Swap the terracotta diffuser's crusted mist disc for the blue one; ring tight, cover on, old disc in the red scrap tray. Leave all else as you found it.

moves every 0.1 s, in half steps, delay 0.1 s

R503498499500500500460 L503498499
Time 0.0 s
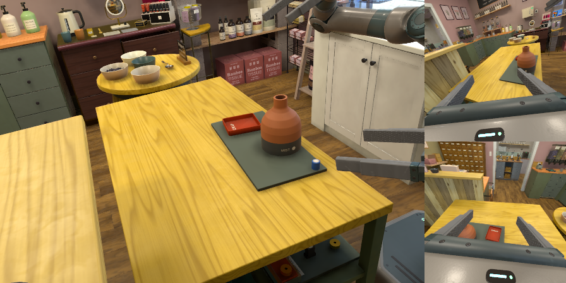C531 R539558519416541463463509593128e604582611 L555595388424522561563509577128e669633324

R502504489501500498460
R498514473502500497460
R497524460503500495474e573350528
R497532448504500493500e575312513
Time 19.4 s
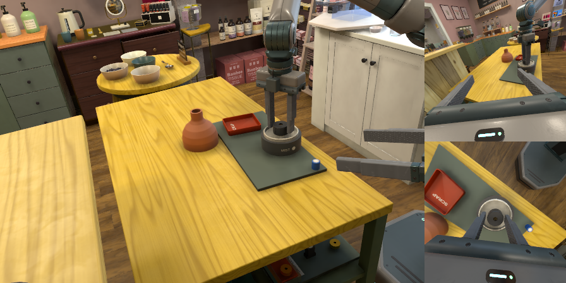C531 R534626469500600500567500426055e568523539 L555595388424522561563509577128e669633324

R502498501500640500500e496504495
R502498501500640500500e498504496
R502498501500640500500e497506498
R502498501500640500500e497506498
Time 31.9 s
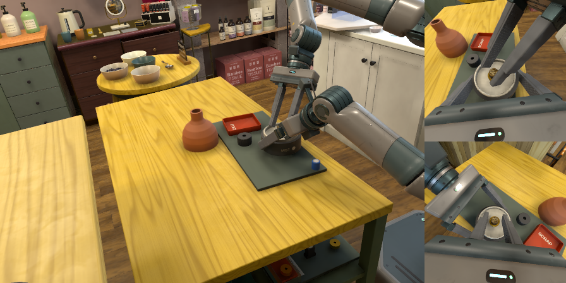C531 R533624467462578450421501561040e576542578 L533636472462567564586500551117e615623375

R503498499
hold
R503492499 L503498499
R503480499502502501500 L504502500
R504466498 L504506500
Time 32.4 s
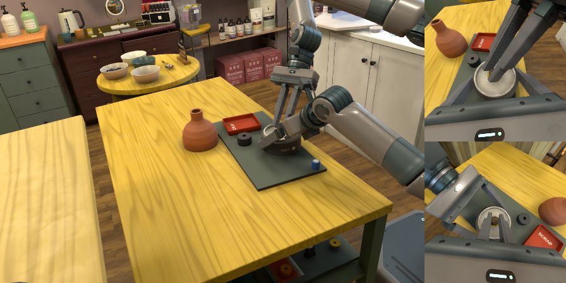C531 R533624467462578450421501561020e576542578 L533636472462567564586500551117e615623375

R504458498 L504508500
R504464498 L503510499
R503478499
hold
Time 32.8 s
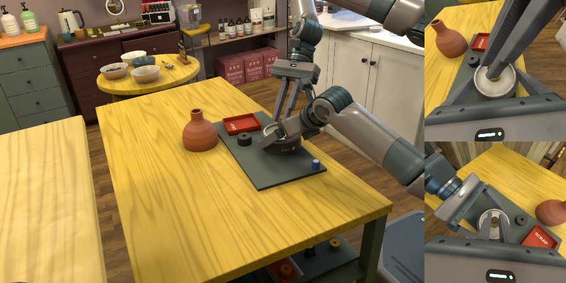C531 R533619467461578451422500562020e577539578 L533636472462567564586500551117e615623375

hold
hold
hold
hold
R496486507500502500500 L503504499500498500511
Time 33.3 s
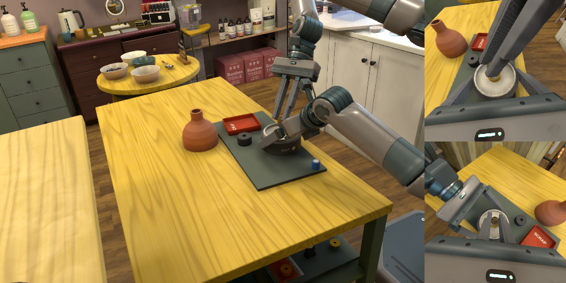C531 R533618467461578451421500562020e578538578 L533636472462567564586500551117e615624375

R488476519500508500500 L503498499
R465468547500522500500e519504526 L503492499
R445468574500536500500e523512534 L507484497
R427482598500552500500e521518535 L514470483
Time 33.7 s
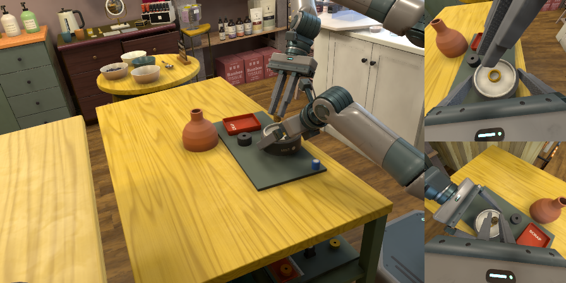C531 R530614471458578453426500567020e580538580 L533636472462567564586500551128e615624375

R417498611502562501500e513518528 L521446468
R415518614502568501500 L531418448
R419536612502572501500 L538400437e501458451
R427558603502568501500 L545394427e505454444
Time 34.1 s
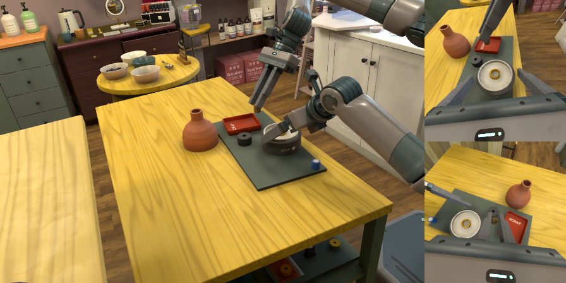C531 R516615489445578470453501588020e583541586 L536627467461567564586500552128e615621371

R439574587501562503500 L549394420e508452439
R457584563502548501500 L550398415e513450435
R475584539502534501500e464508460 L550400411e516450434
R491566518502520501500e470500462 L548400410
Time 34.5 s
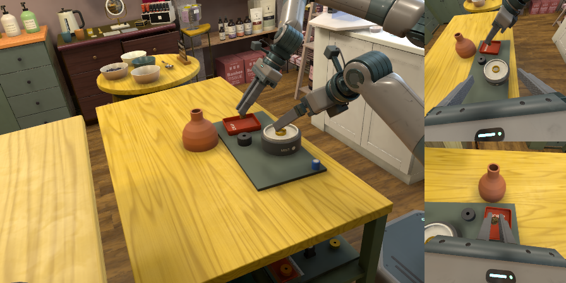C531 R506627503438578490485501599020e579545584 L543610453461567564586500552128e617613360

R500546507e480498473 L549400408
R504522500 L548400407
R503508499 L547402409
L546402410
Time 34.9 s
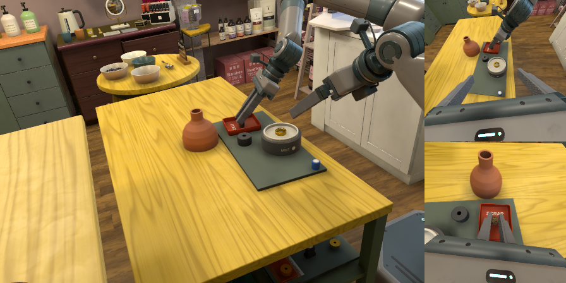C531 R505635505437578495491500600020e576545580 L551593438461567564586500552128e621604349

L545406412
L538416422
L530432438
L519458463
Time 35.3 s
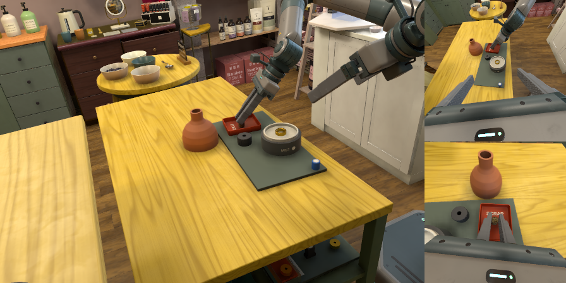C531 R505635505437578495491500600020e576545579 L558578424462567564586500551128e625595339

hold
hold
hold
hold
hold
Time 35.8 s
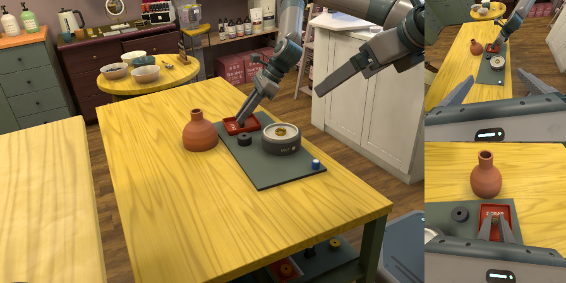C531 R505635505437578495491500600020e576545579 L559575421462567564586500551128e627591337

hold
L501500498
L501502498
hold
hold
L503498499
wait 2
R503500499500500500519
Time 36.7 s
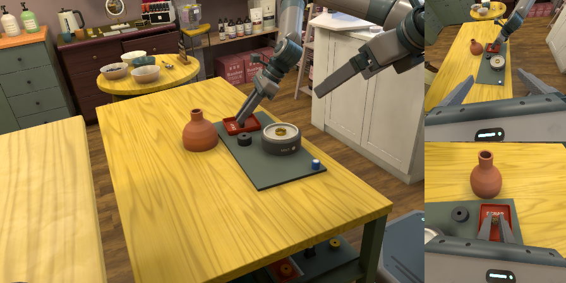C531 R505635505437578495491500600020e576545579 L559575421462567564586500551128e627591337

R503498499
R503496499
R504490498
R507476497500498500500
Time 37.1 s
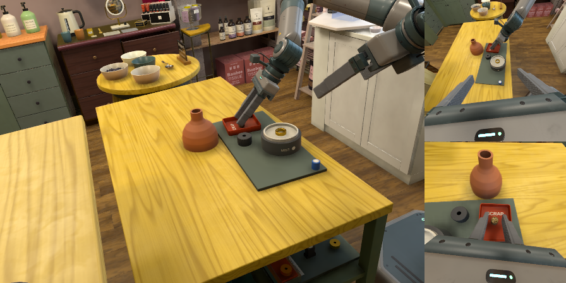C531 R504635505437578495491500600039e576545579 L559575421462567564586500551128e627591337

R508460491500496500500
R520446472500492500500
R536444447500486500500
R555448419500478500500e493464467
